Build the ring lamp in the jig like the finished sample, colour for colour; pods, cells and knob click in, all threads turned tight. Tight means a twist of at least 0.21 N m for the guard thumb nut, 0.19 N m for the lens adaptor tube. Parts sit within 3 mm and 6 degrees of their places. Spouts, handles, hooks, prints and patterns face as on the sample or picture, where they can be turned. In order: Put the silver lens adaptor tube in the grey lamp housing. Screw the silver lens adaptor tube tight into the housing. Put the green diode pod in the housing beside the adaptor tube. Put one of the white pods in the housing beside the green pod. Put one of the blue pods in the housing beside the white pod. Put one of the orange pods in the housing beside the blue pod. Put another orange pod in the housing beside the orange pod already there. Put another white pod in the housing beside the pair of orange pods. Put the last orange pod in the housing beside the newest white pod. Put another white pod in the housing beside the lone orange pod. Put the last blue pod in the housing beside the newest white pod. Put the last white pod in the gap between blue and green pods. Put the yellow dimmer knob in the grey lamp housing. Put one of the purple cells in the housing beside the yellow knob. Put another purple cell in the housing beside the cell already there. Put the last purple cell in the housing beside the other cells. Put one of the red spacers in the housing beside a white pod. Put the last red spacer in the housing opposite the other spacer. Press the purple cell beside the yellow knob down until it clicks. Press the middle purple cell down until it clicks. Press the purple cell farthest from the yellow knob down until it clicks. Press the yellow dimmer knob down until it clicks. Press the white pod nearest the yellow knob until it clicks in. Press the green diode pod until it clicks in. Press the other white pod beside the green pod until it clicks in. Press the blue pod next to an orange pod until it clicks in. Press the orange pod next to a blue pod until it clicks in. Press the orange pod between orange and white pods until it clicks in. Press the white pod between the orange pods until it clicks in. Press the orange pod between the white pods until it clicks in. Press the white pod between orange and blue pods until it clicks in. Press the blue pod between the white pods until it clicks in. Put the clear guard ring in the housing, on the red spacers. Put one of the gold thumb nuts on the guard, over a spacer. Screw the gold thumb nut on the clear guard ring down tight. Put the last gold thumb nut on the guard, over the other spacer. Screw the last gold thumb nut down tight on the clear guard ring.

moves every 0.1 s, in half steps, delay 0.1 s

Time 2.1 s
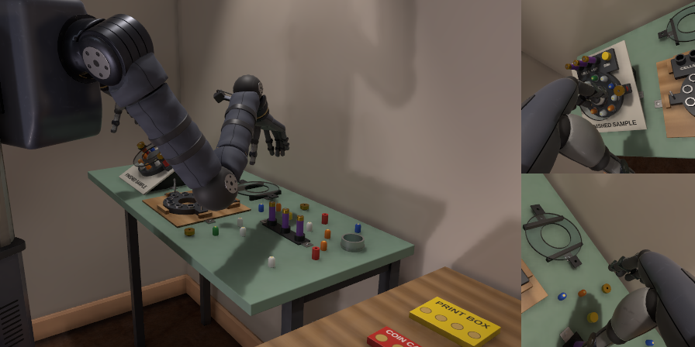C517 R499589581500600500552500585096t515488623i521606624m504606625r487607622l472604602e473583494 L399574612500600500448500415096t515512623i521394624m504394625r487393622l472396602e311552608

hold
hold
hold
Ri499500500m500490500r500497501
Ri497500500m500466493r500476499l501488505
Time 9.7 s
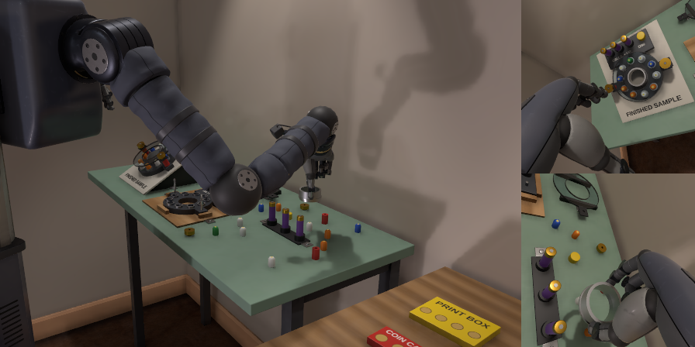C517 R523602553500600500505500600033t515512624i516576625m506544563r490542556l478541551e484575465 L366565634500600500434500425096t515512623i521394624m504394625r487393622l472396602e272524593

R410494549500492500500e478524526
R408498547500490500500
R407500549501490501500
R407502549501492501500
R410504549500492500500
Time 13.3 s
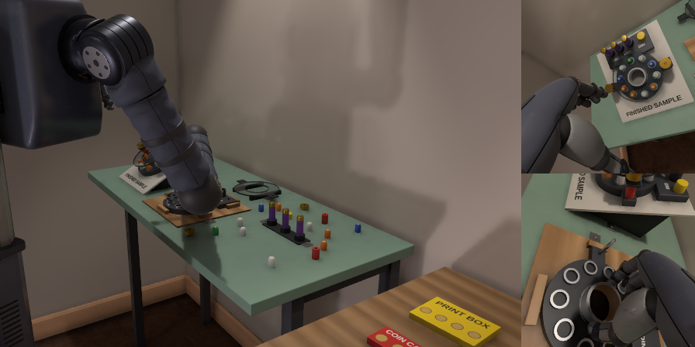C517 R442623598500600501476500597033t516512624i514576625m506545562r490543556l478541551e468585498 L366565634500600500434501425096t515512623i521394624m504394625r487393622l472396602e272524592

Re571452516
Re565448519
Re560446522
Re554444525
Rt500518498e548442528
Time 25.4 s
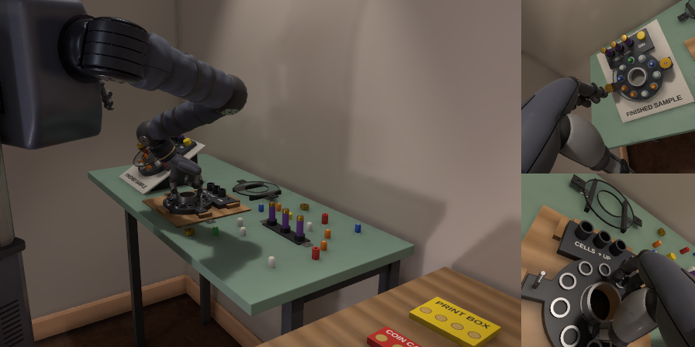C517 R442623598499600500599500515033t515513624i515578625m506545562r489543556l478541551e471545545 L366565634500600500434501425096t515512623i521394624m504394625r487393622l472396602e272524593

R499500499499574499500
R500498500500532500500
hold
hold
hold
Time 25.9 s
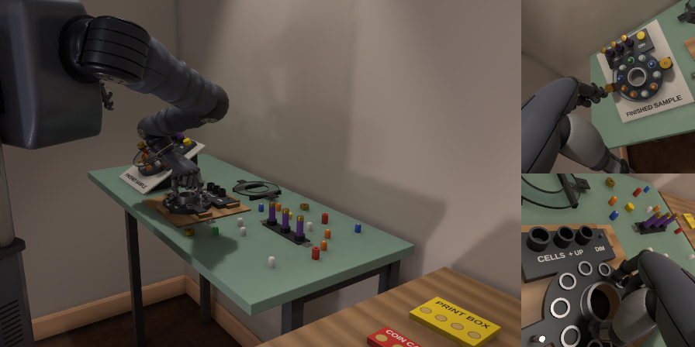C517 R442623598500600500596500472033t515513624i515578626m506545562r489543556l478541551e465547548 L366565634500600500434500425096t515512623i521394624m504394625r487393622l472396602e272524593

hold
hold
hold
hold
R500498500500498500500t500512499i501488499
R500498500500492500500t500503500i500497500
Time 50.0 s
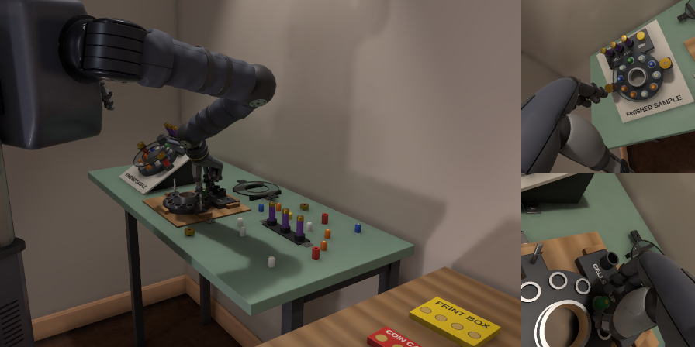C517 R454622605500600500536500593015t515526624i515568625m506543572r490540563l478539557e495533529 L366565634500600500434500425096t515512623i521394624m504394625r487393622l472396602e272524593

R541478439500492500500m500500501r500500502l501500502
R548476429500490500500r500500502e549466433
R550478426500488500500r500500502
R549480428500488500500l500500501
R549484428500488500500
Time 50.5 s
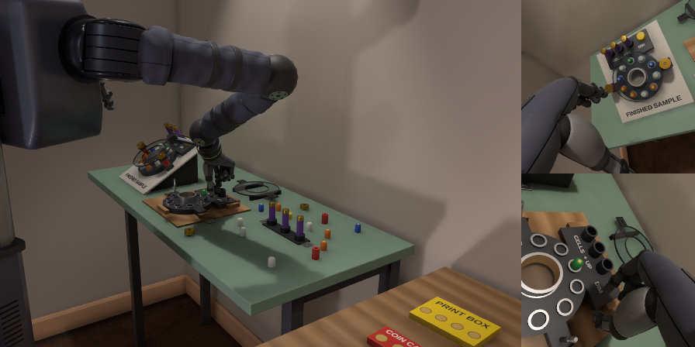C517 R466616587500600500529499596015t515526624i515569625m506543574r490540566l479539559e507526509 L366565634500600500434500425096t515512623i521394624m504394625r487393622l472396602e272524593

R549486428499488501500e531472415
R550490426499488501500e523472416
R549496428500488500500e518486408
R549508428500488500500e512498402
R541520439500490500500e505504424
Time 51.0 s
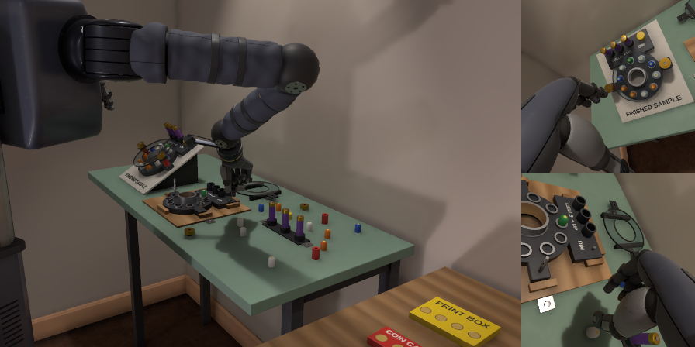C517 R479614568500600501518499598015t515526624i515569625m506543574r490540566l479539559e513521484 L366565634500600500434500425096t515512623i521394624m504394625r487393622l472396602e272523593

R525530460499490499500
R513528482497492500500
R504514496
R500504500500498500500
hold
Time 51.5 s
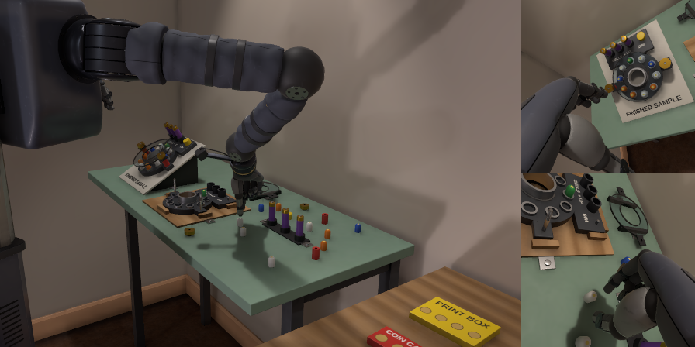C517 R484619560500600500511500599015t515526624i515569625m506543574r490540566l479539559e512523479 L366565634500600500434500425096t515512623i521394624m504394625r487393622l472396602e272524593

hold
R501498496500502500500
R503498491500506500500 L500500500
R503498486500518500500
R501498482500532500500
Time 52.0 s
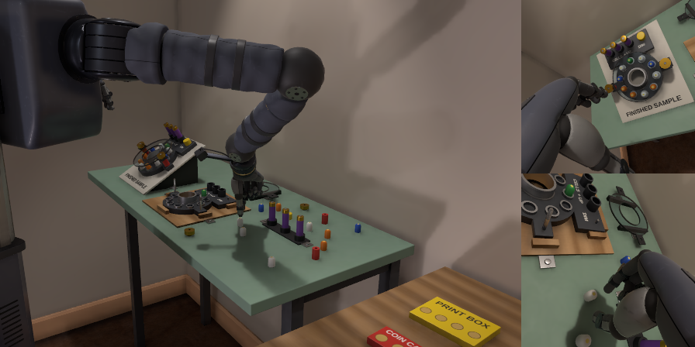C517 R484619559500600500514500599015t515526624i515569625m506543574r490540566l479539559e512523477 L366565634500600500434500425096t515512623i521394624m504394625r487393622l472396602e272524593

R503498480500538500500
R503498480500538500500
R503498480500538500500
R501500482500538500500
R501500482500538500500e499510507
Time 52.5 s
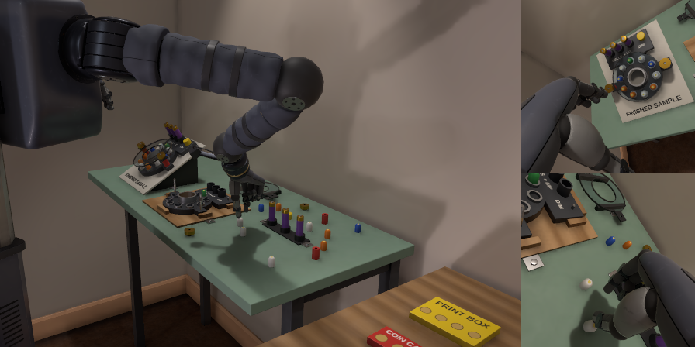C517 R485618553500600500547500588015t515526624i515569625m506543574r490540566l479539559e511528474 L366565634500600500434500425096t515512623i521394624m504394625r487393622l472396602e272524593

R503500480500538500500e499508513
R504500482500538500500e497514509
R503502483500538500500e497516511
R500502486500538500500
R500504489499536499500
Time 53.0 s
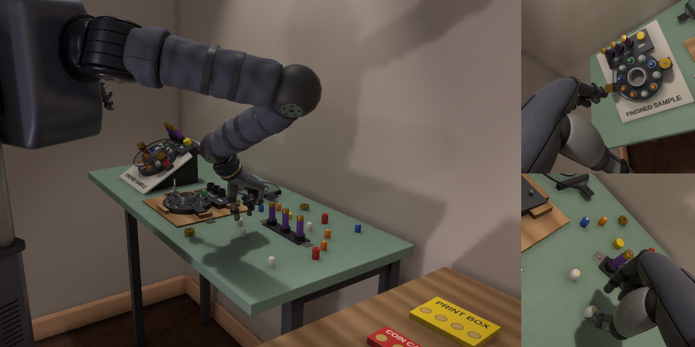C517 R485619549500600501575500566015t515526624i515569625m506543574r490540566l479539559e511531477 L366565634500600500434500425096t515512623i521394624m504394625r487393622l472396602e272524593

R500504494499522499500
hold
hold
hold
R501516499
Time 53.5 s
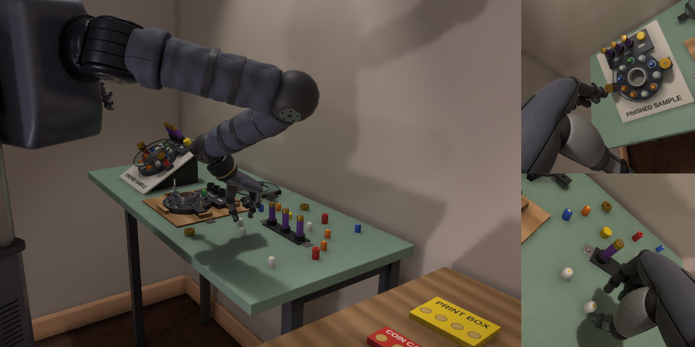C517 R485619548500600500583500556015t515526624i515569625m506543574r490540566l479539559e511533479 L366565634500600500434501425096t515512623i521394624m504394625r487393622l472396602e272524593

R501532499
R499536499
R499530501
R500524500
R500516500
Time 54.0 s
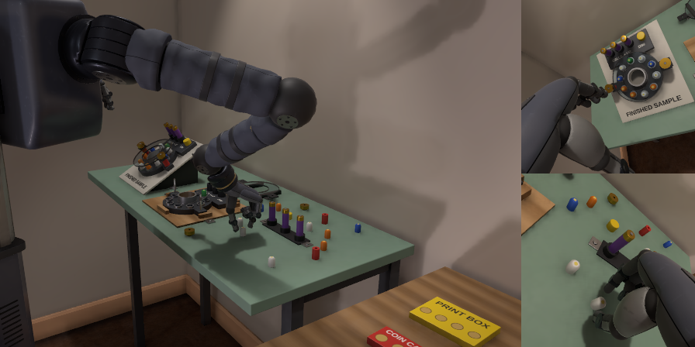C517 R485627548500600500583500556015t515526624i515569625m506543574r490540566l479539559e510537481 L366565634500600500434500425096t515512623i521394624m504394625r487393622l472396602e272524593

hold
R500502500
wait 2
Rt500505500i500494500
hold
Rt500505500i501494500
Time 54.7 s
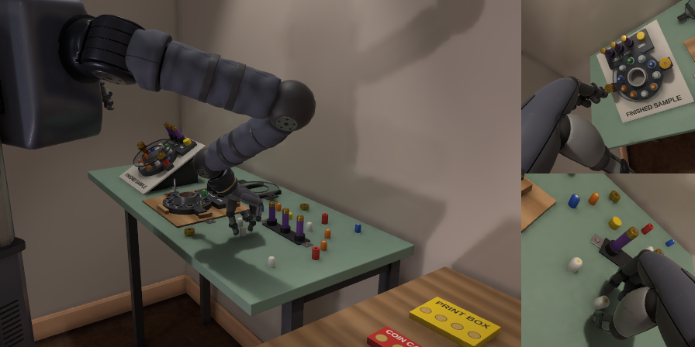C517 R485628548500600500583500556012t515528624i515566626m506543574r490540566l479539559e509538481 L366565634500600500434500425096t515512623i521394624m504394625r487393622l472396602e272524593

Rt500504500i501494500
Rt500504500i501494500
Rt500504500i500494500
Rt500503499i500496499
Rt501509497i501492497m500500498r500501498l500500499
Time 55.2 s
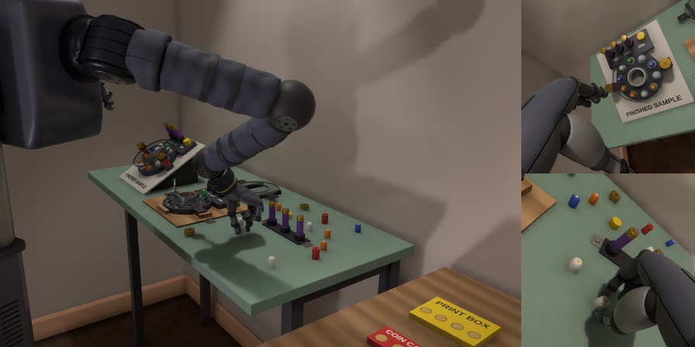C517 R485628548500600500583500556005t515532625i515560626m506543574r490540566l479539559e509538481 L366565634500600500434501425096t515512623i521394624m504394625r487393622l472396602e272524593

Rt501514495i502487494m500500497r500500497l501500497
Rt501515495i502486495m500500497
R497488503t501515495m500500497r500500497l501501497e503490506
R493466510m500500497r500500497l501500497
R483448528t502514496i503485495m500500497r500500497l500500498
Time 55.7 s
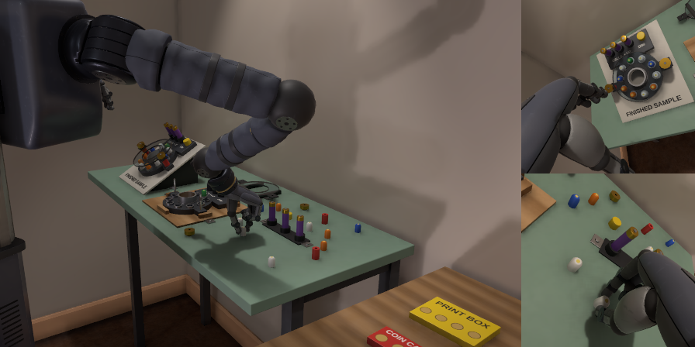C517 R485626548500600500583500556003t515534624i516559626m506544570r490540562l479540556e510536482 L366565634500600500434501425096t515512623i521394624m504394625r487393622l472396602e272523593

R471442550m500500497r500500497l500500498
R459446567
R451456575m500500497r500501497l500501498e488500584
R450466580e481502591
R448472581m500500497l500501498e475502591
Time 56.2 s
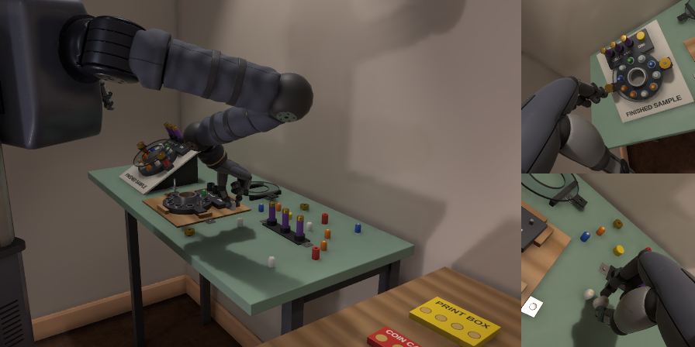C517 R475613564500600500583500556003t514533624i517559626m506544566r490541558l479540553e508535499 L366565634500600500434500425096t515512623i521394624m504394625r487393622l472396602e272524593

R450478582r499501499
R450482582
R448488584t503515496m500501499r500501499l500501499
R448494584e451508581
R447500582e445508578
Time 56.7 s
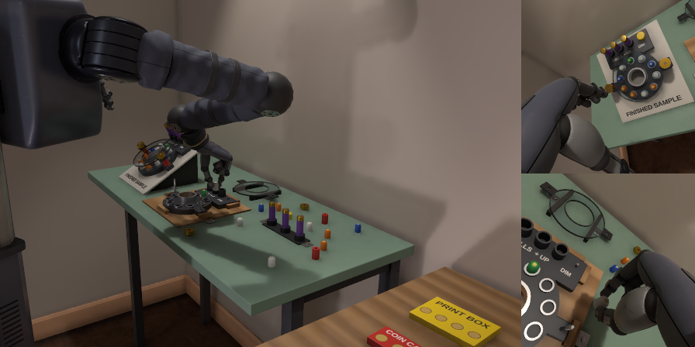C517 R462608586500600500583500556003t515533624i517559626m506544563r490542556l478541551e497538522 L366565634500600500434500425096t515512623i521394624m504394625r487393622l472396602e272524593

R447506582r499501499e443508573
R450518580
R452532577
R461542560
R476544536
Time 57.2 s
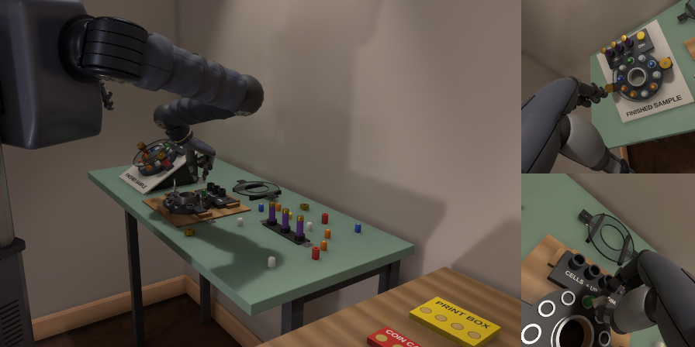C517 R449613608500600499583500556003t515533625i517559626m506545563r489543556l478542551e481543539 L366565634500600500434501425096t515512623i521394624m504394625r487393622l472396602e272524593

R492536514
R500518503
Rt504514495r500501500
hold
hold
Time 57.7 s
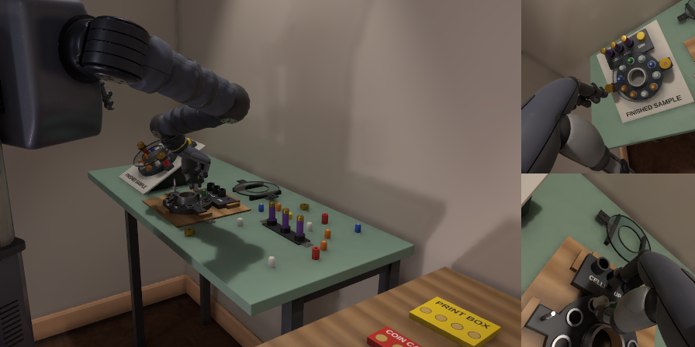C517 R447619611500600500583500556003t516533624i517559626m506545563r490543556l478542551e478546540 L366565634500600500434501425096t515512623i521394624m504394625r487393622l472396602e272524593

R500504500
R501510499
R501516499
R501516499e496502501
R500512500
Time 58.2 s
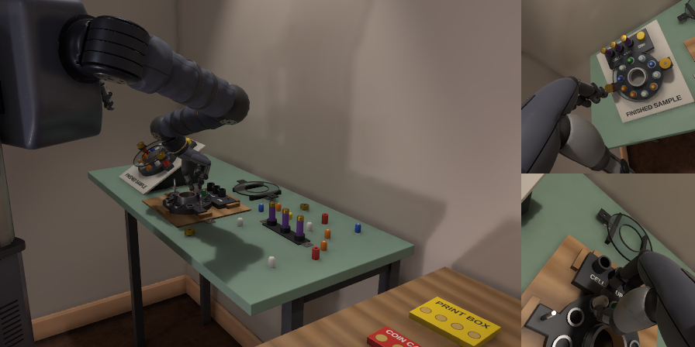C517 R447621611500600500583500556003t517533624i517559626m506545563r490543556l478542551e477547540 L366565634500600500434500425096t515512623i521394624m504394625r487393622l472396602e272524593

hold
hold
hold
Rt501508498i500493498
Rt500501500i500499500
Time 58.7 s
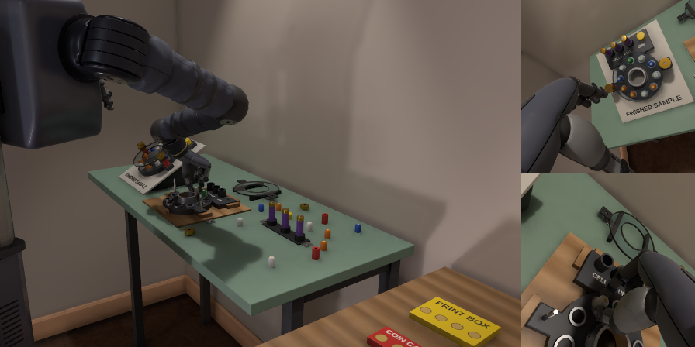C517 R447622611500600500583500556004t517533624i517559626m506545563r490543556l478542551e477547540 L366565634500600500434500425096t515512623i521394624m504394625r487393622l472396602e272523593

Rt500498500i500501500
Rt500497500i500503500
Rt500497500i500504500
Rt500493500i500508500m500500502r500499502l500499501
Rt499496500i499506500m500500504r501497504l501498505
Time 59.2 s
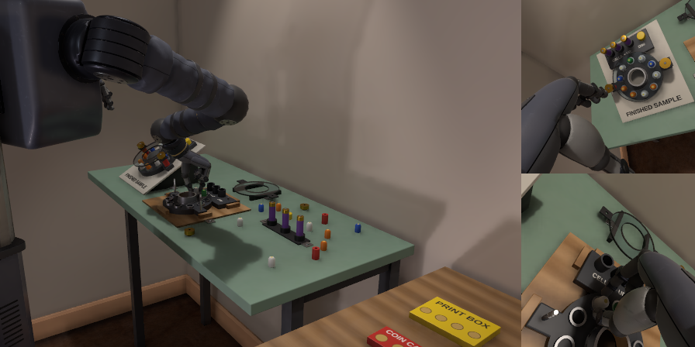C517 R447622611500600500583500556011t516528625i517564626m506545563r490543556l478542551e477547540 L366565634500600500434500425096t515512623i521394624m504394625r487393622l472396602e272523593

Rm500500506r500499505l500499504
Rm500500506r500499503l501498504
Rm500500503r500500502l501499504
Ri499500499m500500502r500500502l501499504
Rm500500502r500500502
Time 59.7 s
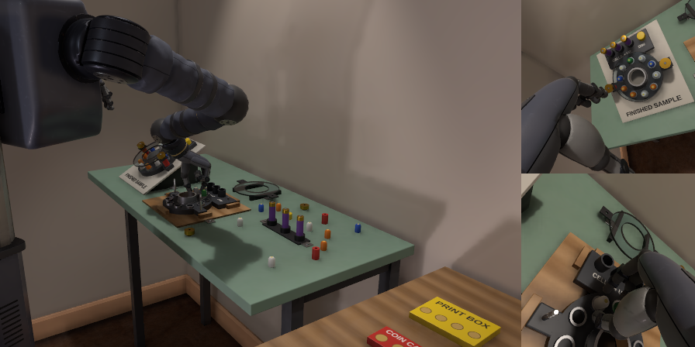C517 R447622611500600500583500556016t515526625i516568626m506545570r490541562l479539558e477547540 L366565634500600500434501425096t515512623i521394624m504394625r487393622l472396602e272523593

R506488497r500500502
R516470493m500500502r500500502l500500501
R535460484500494500500m500500502r500500502
R559462474500482500500r500500502
R578472467499474501500m500499501e577462441
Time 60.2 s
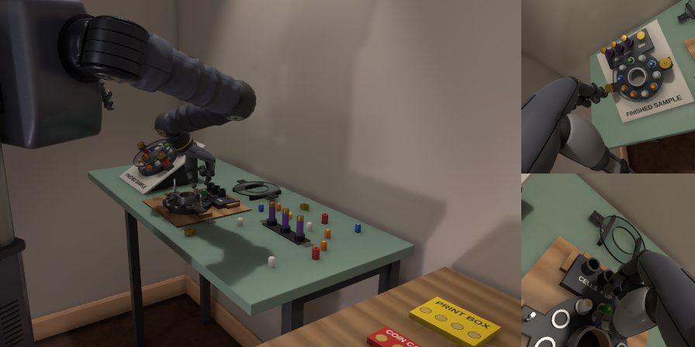C517 R454615608501600500580499561016t515526625i515568625m507544573r490541565l478539559e486542535 L366565634501600500434501425096t515512623i521394624m504394625r487393622l472396602e272523592

R586484464499474501500m500499501r500499501e576462432
R585492463501474501500e566466430
R585498463500472500500
R585502463500472500500
R586508464500474500500
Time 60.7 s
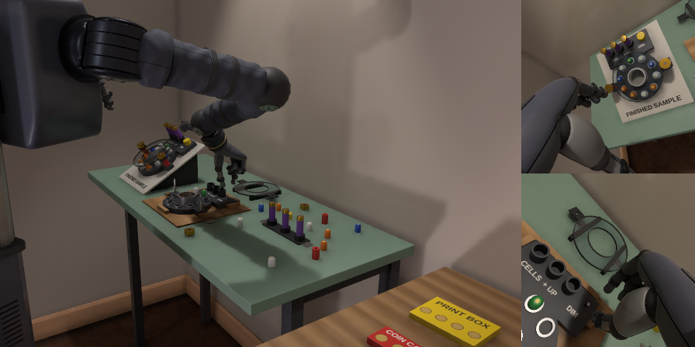C517 R477613598500600500562500579015t515526625i515568625m507543574r490540566l479539559e503534515 L366565634500600500434501425096t515512623i521394624m504394625r487393622l472396602e272523592

R586512464500474500500e535480430
R585516465500474500500e529476436
R572518470501474501500e521482448
R552522476500474500500
R531518486500480500500
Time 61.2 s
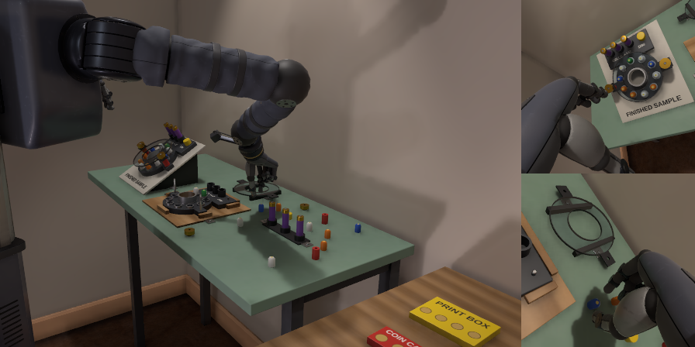C517 R496618589500600500541500591015t515526625i515568625m507543574r490540566l479539559e509529500 L366565634500600500434501425096t515512623i521394624m504394625r487393622l472396602e272523592

R513508496500490500500
hold
hold
hold
hold
R497512509
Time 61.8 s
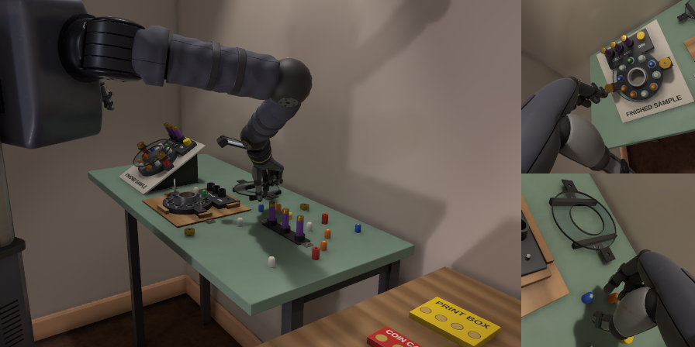C517 R498619588500600500537500593015t515526625i515568625m507543574r490540566l479539559e509529499 L366565634500600500434500425096t515512623i521394624m504394625r487393622l472396602e272523592

R494524514
R494526517
R496524516
R497528509
R499530501
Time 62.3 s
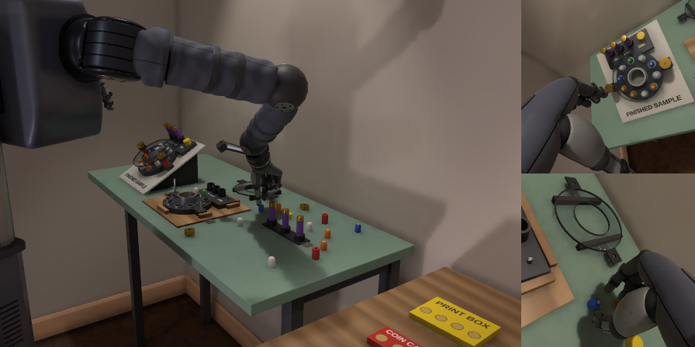C517 R497625592500600500536500593015t515526625i515568625m507543574r490540566l479539559e507534504 L366565634500600500434500425096t515512623i521394624m504394625r487393622l472396602e272523592

R500518500
R499506499
hold
hold
hold
hold
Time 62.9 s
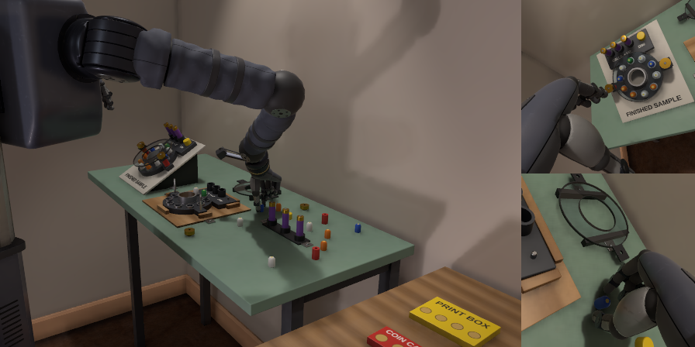C517 R497628592500600500537500593015t515526625i515568625m507543574r490540566l479539559e506535504 L366565634500600500434501425096t515512623i521394624m504394625r487393622l472396602e272523592

Rt500506500i500496500
hold
Ri500496500
Rt499505500i500496500
Rt499505500i500496500
Rt500505500i501496500
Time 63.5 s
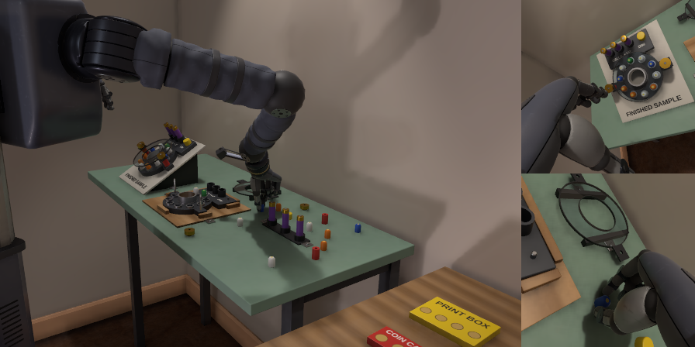C517 R497628592500600500537500593005t515533625i515563625m507543574r490540566l479539559e506535504 L366565634500600500434500425096t515512623i521394624m504394625r487393622l472396602e272523592

Rt500501500i500499500
Rt501506498i501494498m500500499r500500499
Rt501511496i501489496m500500497r500500497l501500498
Rt502515495i502486495
R496488501m500500497r500500497l501501497
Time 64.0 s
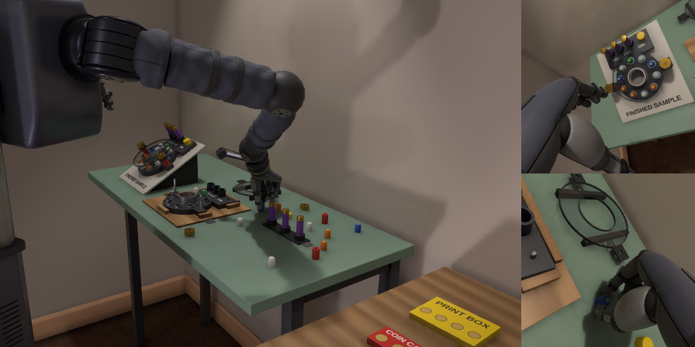C517 R497628592500600500537500593002t515535624i515561625m507543572r490540564l479539558e506535504 L366565634500600500434500425096t515512623i521394624m504394625r487393622l472396602e272523592

R489468503m500500497r500500497
R469452512m500500497r500500497l501500497e506472506
R442452519m500500497r500500497l500500498e499478521
R421456526e490488535
R413462529m500500497r500501497l500500498e485496541
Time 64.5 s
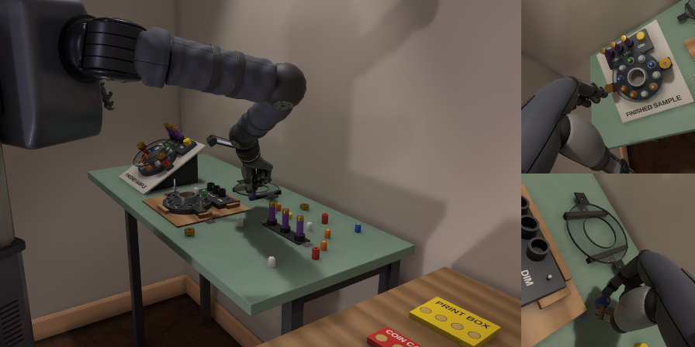C517 R486618596500600500537500593002t515535624i516561625m507544568r490540560l479540554e506531508 L366565634500600500434500425096t515512623i521394624m504394625r487393622l472396602e272524593

R410468529e481500545
R411474528m500500497l500501498e476502550
R411476528e472504554
R410480529m500501498r499501499l500501499e466506557
R408486530e459508561
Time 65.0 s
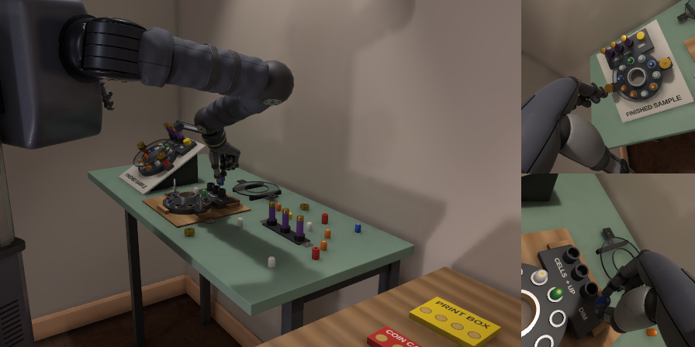C517 R462610604500600500537500593002t515535624i516561625m507544564r490541557l478540552e500532521 L366565634500600500434500425096t515512623i521394624m504394625r487393622l472396602e272524593

R407492532e455512560
R410506529m500501499r500501499l500501499e449520557
R415524526e444528554
R435538520
R465544510
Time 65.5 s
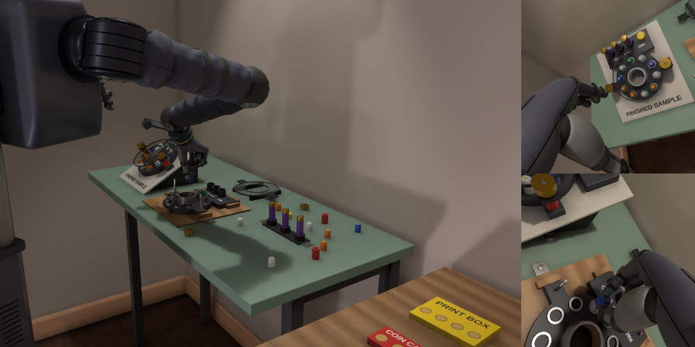C517 R439614611500600500537500593003t515535624i516561625m507545563r490542556l478542551e486538536 L366565634500600500434500425096t515512623i521394624m504394625r487393622l472396602e272524593

R490536501
R500518500
hold
hold
hold
